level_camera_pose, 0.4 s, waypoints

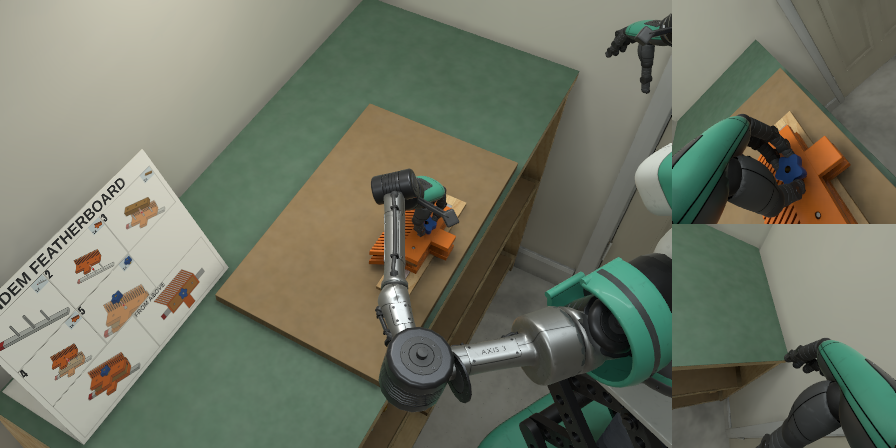R 586 1021 1181, 0 100 -1, -36 1 93, 96, tips 15 -12 123, 21 106 124, 4 106 125, -13 107 122, -28 104 102. L 167 1155 895, -1 100 1, -60 0 -80, 21, tips 21 -28 124, 25 -66 125, 5 -60 126, -11 -43 56, -22 -42 51. Base. Camera 2109, 0 79 61, 100 0 0
R647755545500600499464501593096t500500500i500500500m500500500r500500500l500500500 L542789474499600501440500420021t500500500i500500500m500500500r500500500l500500500 B500500500

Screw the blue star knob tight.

L542786474499600501439500421025t500503500i500498500m500497500l501501501
